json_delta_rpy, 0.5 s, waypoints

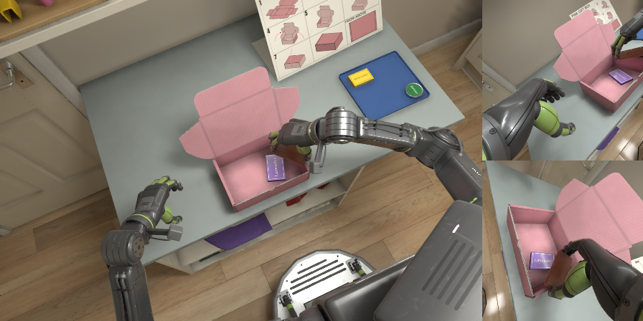R 461 2 963, -1 -1 -100, 74 67 -1, 80, tips 15 1 125, 24 96 126, 6 96 125, -10 43 56, -22 42 51. L 435 333 1027, 4 -28 -96, -93 33 -14, 62, tips 15 -8 124, 21 -85 126, 4 -86 125, -12 -85 121, -27 -88 109. Base. Camera 125 211 1867, 38 -7 -92, -40 -91 -9

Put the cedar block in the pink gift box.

{"right": {"position": {"x": 10.3, "y": 116.2, "z": -8.8}, "rotation": {"roll": 0.6, "pitch": -0.3, "yaw": 2.9}, "grip": 0.68, "thumb": {"thumb_x": 0.1, "thumb_y": 13.1, "thumb_z": 0.6}, "index": {"index_x": -0.3, "index_y": -6.5, "index_z": 0.9}, "middle": {"middle_x": 0.2, "middle_y": -6.9, "middle_z": 0.4}, "ring": {"ring_x": -0.2, "ring_y": 0.3, "ring_z": -0.1}, "little": {"little_x": 0.4, "little_y": 0.0, "little_z": -0.1}}, "left": {"position": {"x": -0.1, "y": -0.2, "z": 0.0}, "rotation": {"roll": 0.1, "pitch": 0.0, "yaw": 0.0}, "thumb": {"thumb_x": 0.1, "thumb_y": 0.2, "thumb_z": 0.0}, "index": {"index_x": 0.0, "index_y": -0.2, "index_z": 0.0}, "middle": {"middle_x": 0.0, "middle_y": -0.1, "middle_z": 0.0}, "ring": {"ring_x": 0.0, "ring_y": -0.2, "ring_z": 0.0}, "little": {"little_x": 0.0, "little_y": 0.1, "little_z": 0.0}}}
